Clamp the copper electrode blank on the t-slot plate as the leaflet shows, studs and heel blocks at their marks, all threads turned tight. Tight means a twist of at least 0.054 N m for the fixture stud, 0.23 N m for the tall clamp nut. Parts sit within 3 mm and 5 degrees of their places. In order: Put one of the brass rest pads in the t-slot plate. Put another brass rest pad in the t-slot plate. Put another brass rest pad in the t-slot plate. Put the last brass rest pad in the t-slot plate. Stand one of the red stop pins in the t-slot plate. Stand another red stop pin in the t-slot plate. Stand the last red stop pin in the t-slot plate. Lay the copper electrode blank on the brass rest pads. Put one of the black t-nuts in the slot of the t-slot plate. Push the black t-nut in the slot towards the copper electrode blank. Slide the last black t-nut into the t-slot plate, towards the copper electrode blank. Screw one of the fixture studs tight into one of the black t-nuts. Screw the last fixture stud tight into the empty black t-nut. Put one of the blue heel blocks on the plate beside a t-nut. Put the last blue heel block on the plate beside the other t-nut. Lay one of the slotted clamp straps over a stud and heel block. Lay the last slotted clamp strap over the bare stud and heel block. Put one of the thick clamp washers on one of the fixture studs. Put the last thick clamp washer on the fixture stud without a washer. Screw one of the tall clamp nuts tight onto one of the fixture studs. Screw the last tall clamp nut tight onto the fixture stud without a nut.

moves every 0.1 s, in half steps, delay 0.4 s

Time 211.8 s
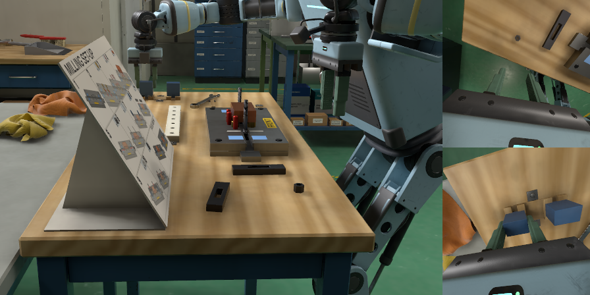C517 R439583686501600500600499507044e510520716 L555557490501600500476500597044e625513460

R558480442e514486516
R568486432
R576490426
R580488422
R582490420
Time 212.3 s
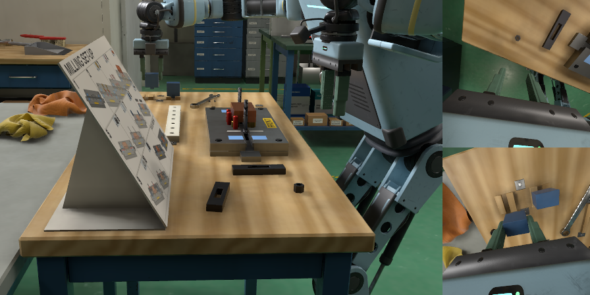C517 R445576680500600500600500507044e513517720 L555557490501600500476500597044e625513460

R582492418
R580492418e484498484
R580492418e476496474
R580492418e470500464
R580496420e466504456
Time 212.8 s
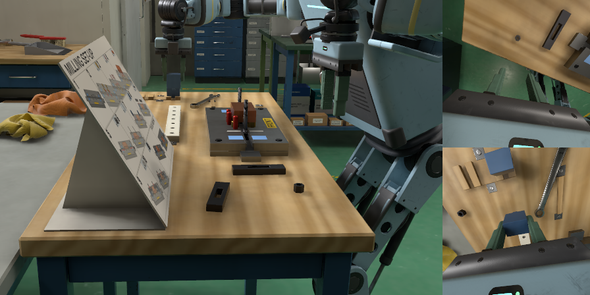C517 R465573662500600500600500507044e514517722 L555557490501600500476500597044e625513460

R580496420e464504452
R582500420e460506440
R580500420e458506428
R574504428e462508426
R564506436e468510428
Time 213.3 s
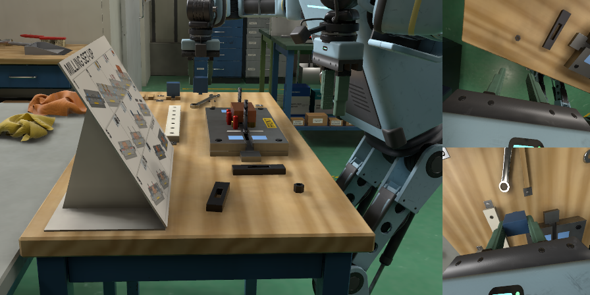C517 R490572638500600500600500507044e508517713 L555557490501600500476500597044e625513460

R548512452e478512442
R532514468e486512460
R518516486500500500500e494510480
R506514496
R500508500
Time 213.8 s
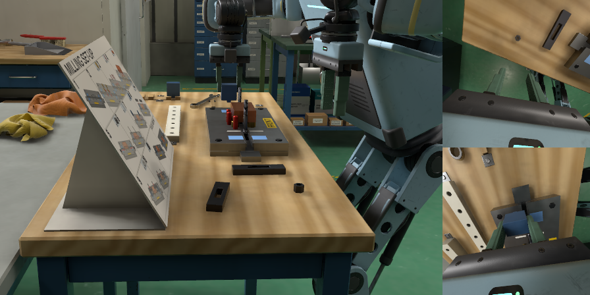C517 R511573618500600500600500507044e497519695 L555557490501600500476500597044e625513460

R500502500
hold
hold
R500498500
R500500500
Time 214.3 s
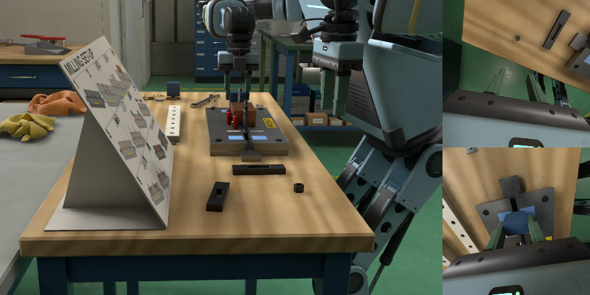C517 R515577614500600500600500507044e496522689 L555557490501600500476500597044e625513460

R500504500
R500506500
R500506500
R500506500
R500508500
hold
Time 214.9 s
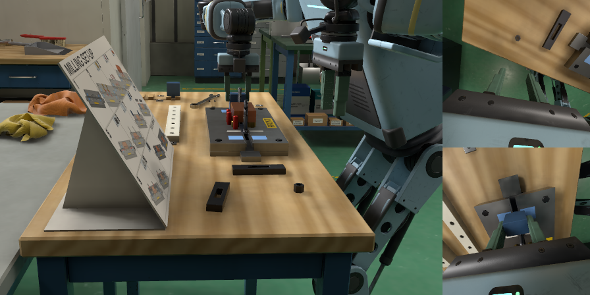C517 R515578614500600500600500507044e496523689 L555557490501600500476500597044e625513460

R500498500
hold
hold
hold
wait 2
R500492500
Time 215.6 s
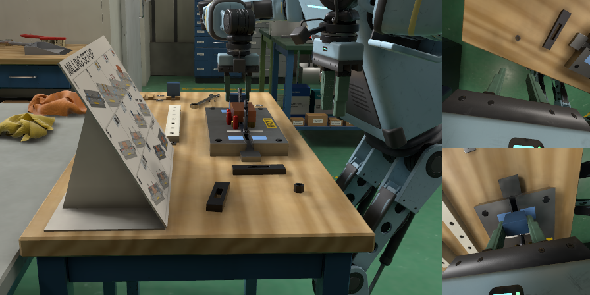C517 R515578614500600500600500507044e496523689 L555557490501600500476500597044e625513460

R500488500
hold
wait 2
R502498500
R502502500
R502504500
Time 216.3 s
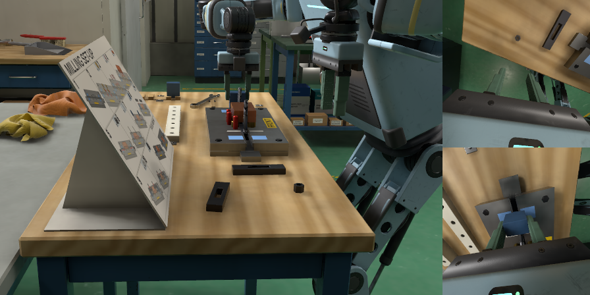C517 R515577614500600500600500507044e496522689 L555557490501600500476500597044e625513460

R502506500
R500506500
R500504500
R500502500
hold
hold
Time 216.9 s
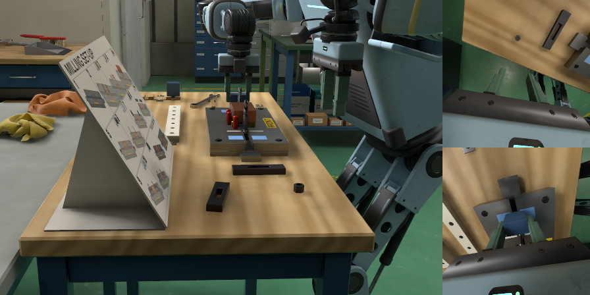C517 R516579614500600500600500507044e496523689 L555557490501600500476500597044e625513460

hold
R500500500500502500511
hold
hold
hold
R500494500
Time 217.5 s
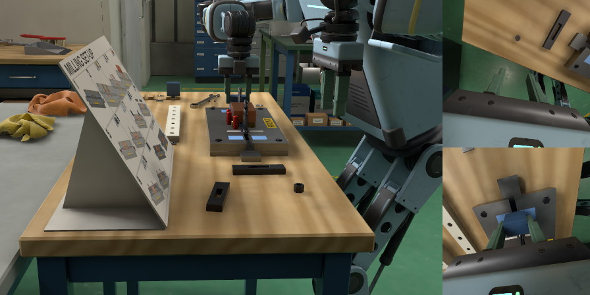C517 R515579614500600500600500507044e496524689 L555557490501600500476500597044e625513460

R500486500
R500470500
R500454500
R500452500
R502464500
R502478500
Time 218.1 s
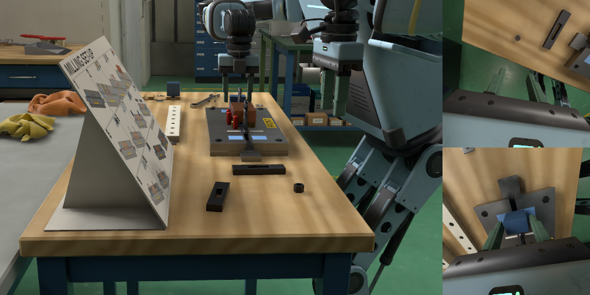C517 R515578614500600500600500506055e496523689 L555557490501600500476500597044e625513460

hold
hold
hold
B497502498
B488509491
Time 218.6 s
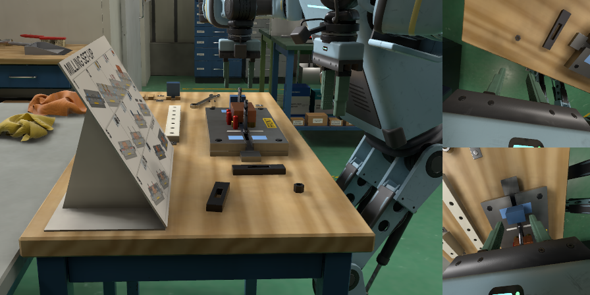C517 R516568614500600500600500506055e495518689 L555557490501600500476500597044e625513460

B477518482
B468525476
B464527474
B466526475
B473521479
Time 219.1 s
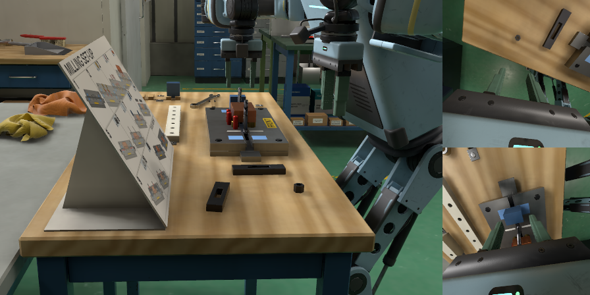C517 R517568615501600500600499505055e498518689 L555557490501600500477500597044e626513459

R494502500 B485512488
hold
R492502503498500498500
hold
hold
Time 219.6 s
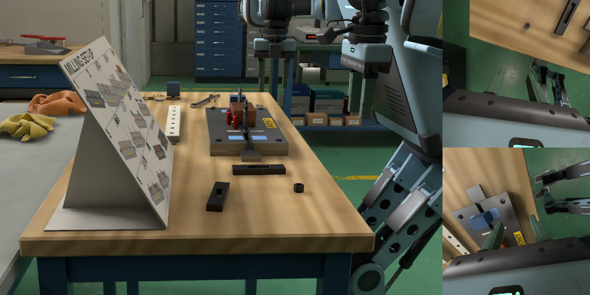C517 R541568612500600500600500496055e526518689 L567557485500600500487500599044e633513449

hold
R502500500
hold
hold
hold
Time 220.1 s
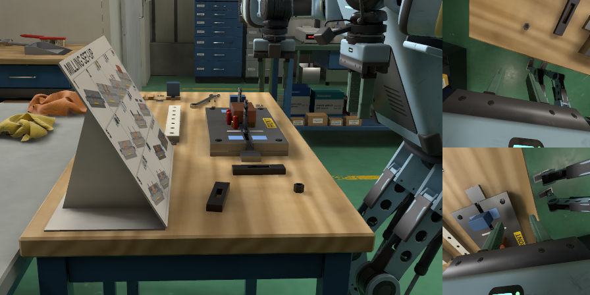C517 R540568613500600499600499496055e528518689 L566557485501600500487500599044e633513448

hold
R493500509500500500503
R482500518500498500500
R465500536
R449500551500498500500
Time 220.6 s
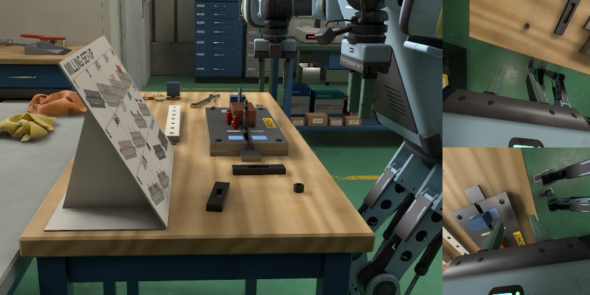C517 R540568613500600499600499496055e528518689 L566557485501600500487500599044e633513448

R433500569500496500500
R420500581500496500500
R414500587500496500500
R413502589500496500500
R411502590500496502500e534490539
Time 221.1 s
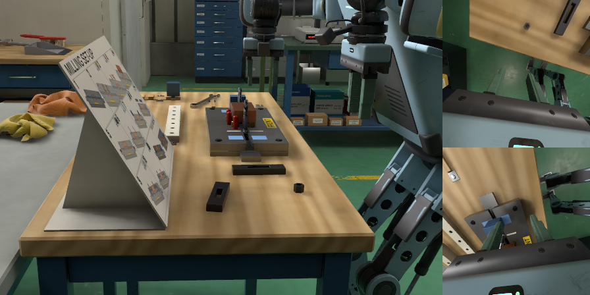C517 R531568622501600499600499498058e532518698 L566557485501600500487500599044e633513448

R412500587502496502500
R412498587502496502500
R412502587500496500500
R413502589500496500500
R411504590500494502500
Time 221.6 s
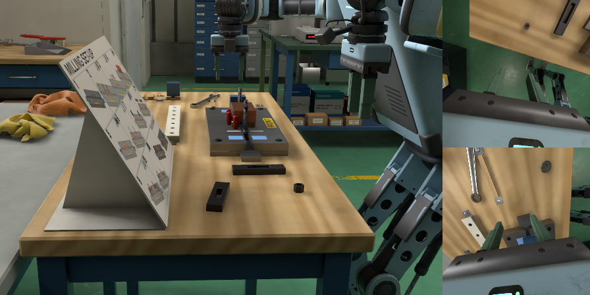C517 R507568645501600499600499501058e543517713 L566557485501600500487500599044e633513448

R410506588
R414510585502496502500
R422514578502496502500
R431516569
R447518552502498502500
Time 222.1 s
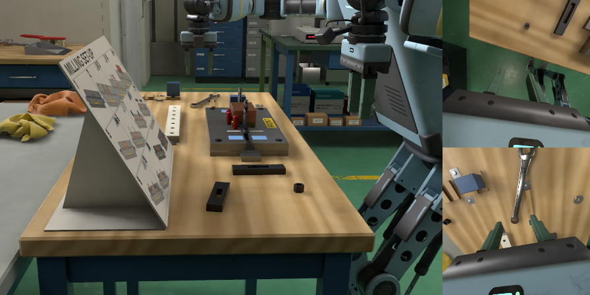C517 R485568667501600499600499505058e546516715 L566557485501600500487500599044e633513448

R463518532502496502500
R480520516
R492520505
hold
R500504498
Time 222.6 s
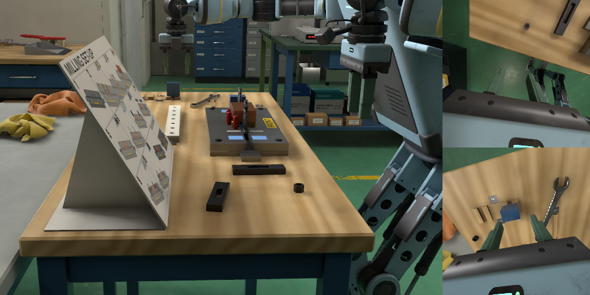C517 R465572687501600500600499508058e539517708 L566557485501600500487500599044e633513448

hold
hold
hold
R498508496500502500500
R495516494
R496530496498502500500
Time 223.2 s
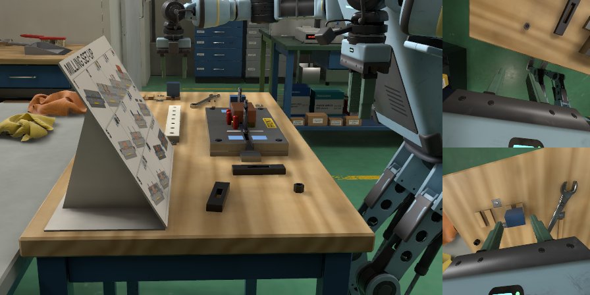C517 R463576689500600500600500509058e538519706 L566557485501600500487500599044e633513448

R498540498
R500534500500502500500
R500524500e498502496
hold
R500502500500500500460
R500500500500500500460
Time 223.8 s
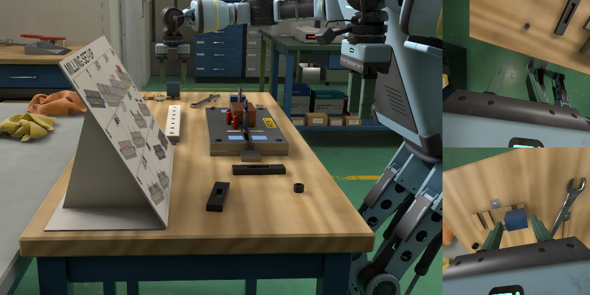C517 R462581688500600499600500508058e537522705 L566557485501600500487500599044e633513448

R500500500500500500460
R500500500500500500490
R500498500500500500490
R500490500500500500490
R500478498
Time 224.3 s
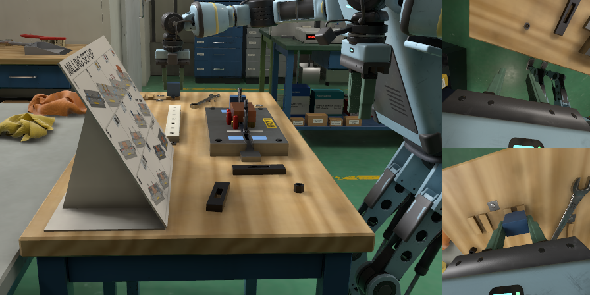C517 R462585688501600500600500507044e537522704 L566557485501600500487500599044e633513448

R499468494
R502466484
R506468461
R510470437
R513474410
R517474394
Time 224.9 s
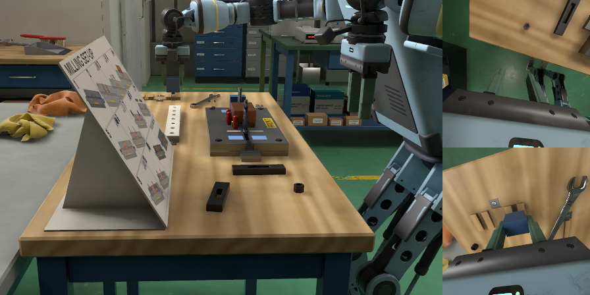C517 R462581687501600500600499507044e537520705 L566557485501600500487500599044e633513448

R523474387
R525474387
R527474387
R529474386
R533474386e475486454
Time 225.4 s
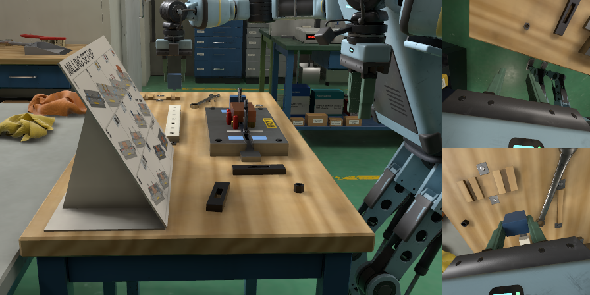C517 R466574666500600500600500507044e535518702 L566557485501600500487500599044e633513448

R535474388
R537472388
R539474391
R541474391
R543474391
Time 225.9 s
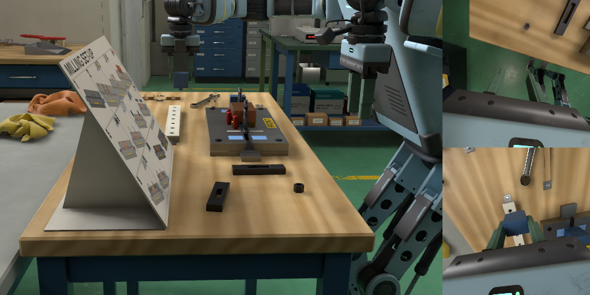C517 R474568635500600500600500507044e529516692 L566557485501600500487500599044e633513448

R545472393
R547472395
R551474394
R554474396
R556474398
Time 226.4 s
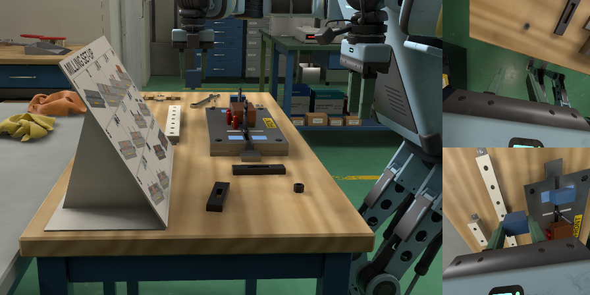C517 R485561605500600500600500507044e523514675 L566557485501600500487500599044e633513448

R556474400
R556478404
R555484412
R551496424
R540508438
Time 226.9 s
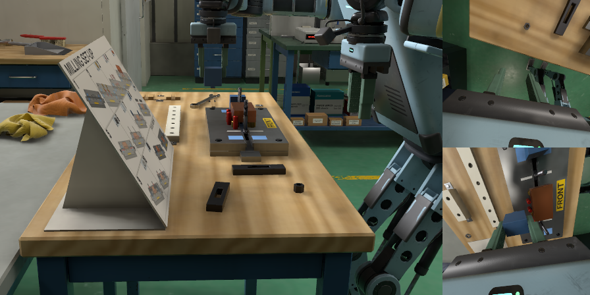C517 R500555577501600500600499507044e521511653 L566557485501600500487500599044e633513448

R531522453
R528536461
R525556467
R521570470
R519570474
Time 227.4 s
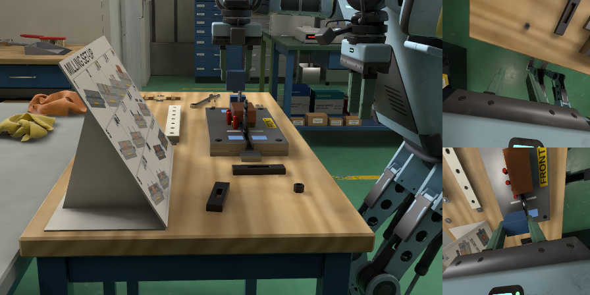C517 R513554556501600500600499507044e524509633 L566557485501600500487500599044e633513448

R516560478
R509544487
R504526496
R502510500
hold
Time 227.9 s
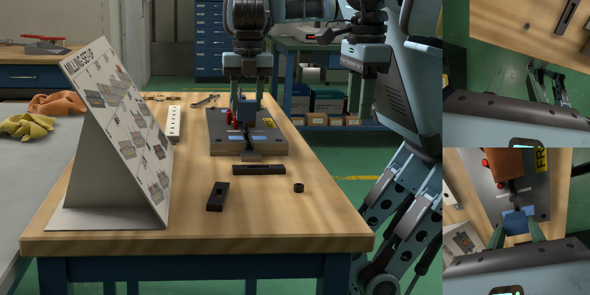C517 R520571547501600500600499507044e526517625 L566557485501600500487500599044e633513448

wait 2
R500500500
R500504500500500502500
R500506500
R500506500
R500506500
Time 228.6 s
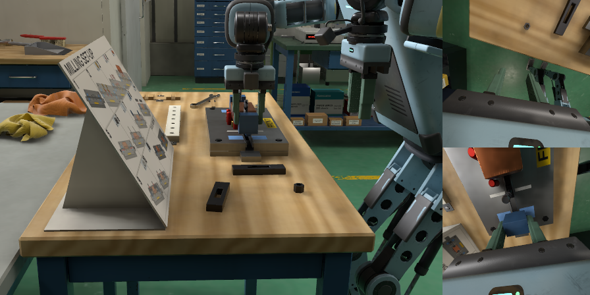C517 R520577546501600500600499507044e527521624 L566557485501600500487500599044e633513448

R502506500
hold
hold
R502504500
hold
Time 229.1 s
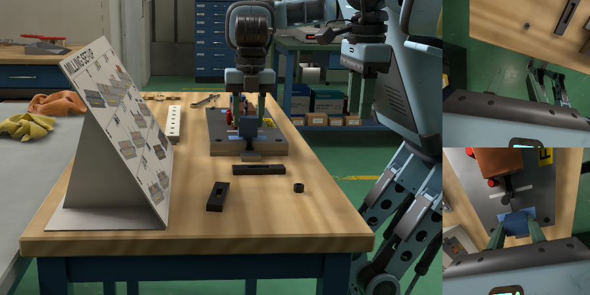C517 R520578546500600500600500507044e527522624 L566557485501600500487500599044e633513448

hold
R504504500
hold
R502506500500498498500
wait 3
R502500500
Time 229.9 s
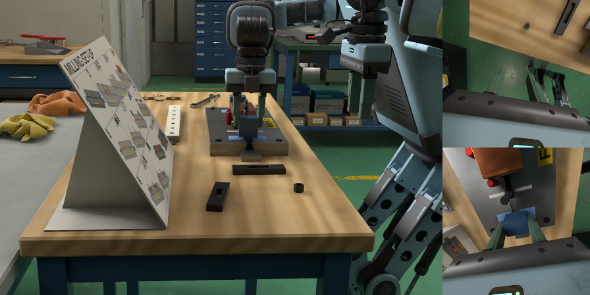C517 R520578546499600500600501507044e527522624 L566557485501600500487500599044e633513448

R502494500
R502492500
hold
hold
hold
hold
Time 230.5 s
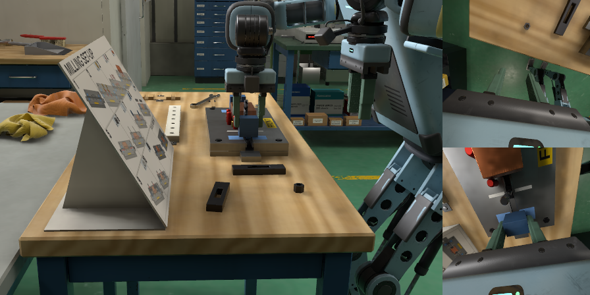C517 R521578546500600500600500508044e527522624 L566557485501600500487500599044e633513448

R500500500
R500504500
R500506500
R500504500
R500502500
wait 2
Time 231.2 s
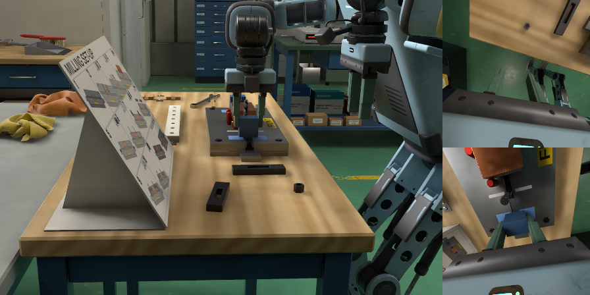C517 R521579546500600500600500508044e527522624 L566557485501600500487500599044e633513448

hold
R502500500500500500511 L490504499500518500497
R502498500 L477508494500538500500
R500488500 L455516491500552500500
R500476500 L434524487500564500500
R498464502 L412532483500574500500
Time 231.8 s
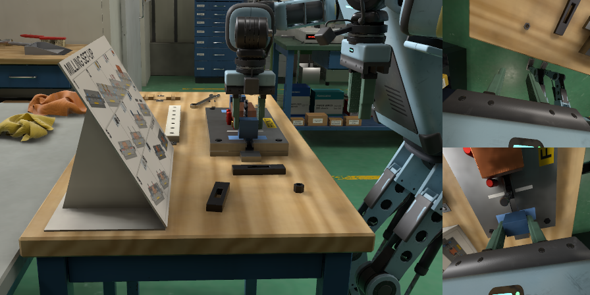C517 R521580546500600500600500508044e527522624 L566557485501600500487500599044e633513448

R499456506500500500489 L395538479500580500500
R502458520 L387540477500584500500
R505458534 L385542476500586502500e405494514
R507458548e483474546 L385544478500586502500
R508460556 L387542477500584502500
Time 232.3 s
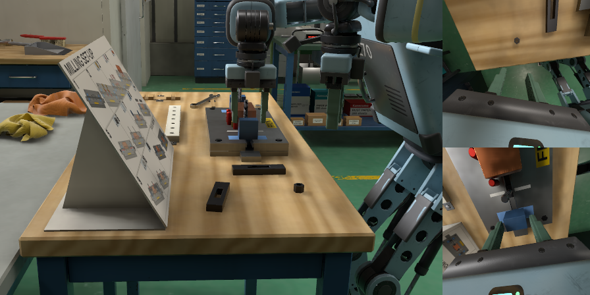C517 R521575546500600499600500508055e527520624 L552562482501600500538499593041e620511447

R509470565 L395544479500578502500
R510482577 L405546480500572502500
R512486595 L426540485498560502500
R516488613 L449534491498548502500
R519490625 L473528495500530502500
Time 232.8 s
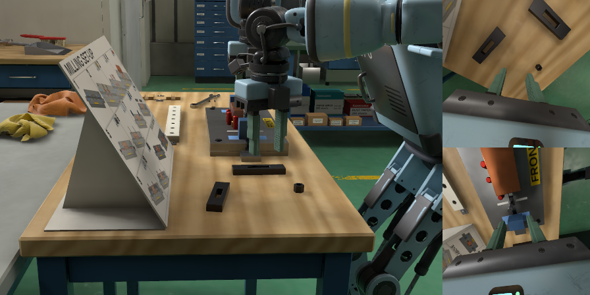C517 R522563556499600499600501508044e523513634 L521574476502600501593498537041e593510452

R519490627 L490520497500512502500
R517490627 L498512498
R517490627 L500504500
R517490627502500496500
R517490627e555494623
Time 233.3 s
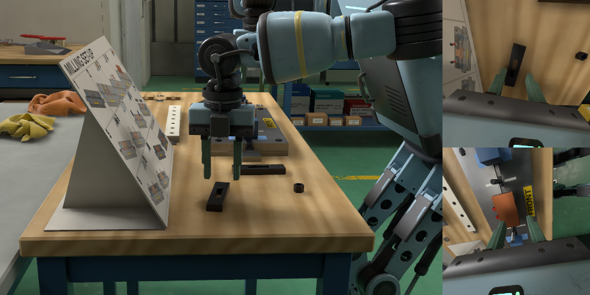C517 R525559584499600499600501508044e521512661 L504585473502600500599498487041e578515459

R517490625e567492620
R517488627e583494620
R517488627
R517490627500500500500
R515494629
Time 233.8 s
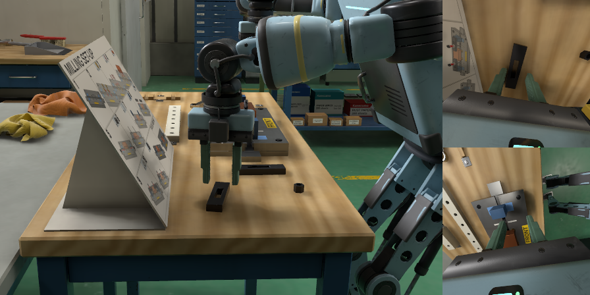C517 R530556618500600499600500508044e531512695 L504587473501600500599499486041e578515459

R515492629
R517496627
R516500621
R515504603
R510506581
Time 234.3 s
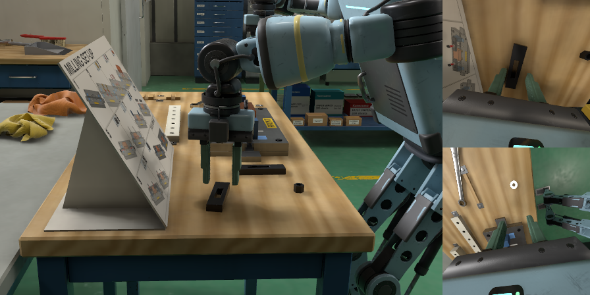C517 R534553653500600499600500508044e558512726 L504587473501600500599499487041e578515459

R506510554
R503512530
R501508514
hold
hold
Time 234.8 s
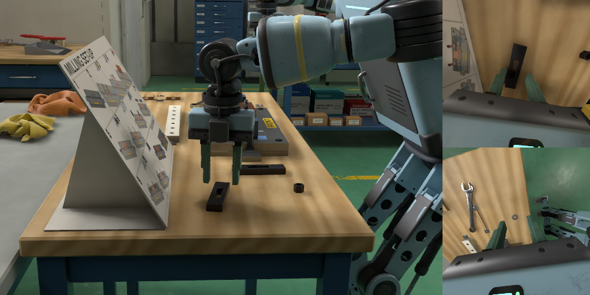C517 R538554682500600499600500508044e591510738 L504587473501600500599499487041e578515459

hold
hold
L496506500
L494514501
L494526501
L496534500
